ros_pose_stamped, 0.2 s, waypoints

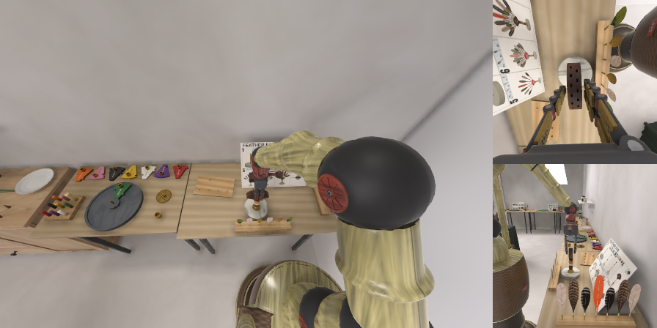R 447 217 200, 1 0 -100, -98 -22 0, 40. Base. Camera 50 207 938, 61 11 -79, 17 -98 0
pose: {position: {x: 0.4473, y: 0.2173, z: 0.1999}, orientation: {x: -0.781, y: 0.624, z: -0.002, w: 0.001}}
gripper: {position: 0.0401}
base: {forward: 0.0000, left: 0.0000, turn_left: 0.000}

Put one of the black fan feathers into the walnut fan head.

pose: {position: {x: 0.4473, y: 0.2173, z: 0.2299}, orientation: {x: -0.780, y: 0.626, z: -0.002, w: 0.002}}
base: {forward: -0.0004, left: 0.0007, turn_left: 0.000}
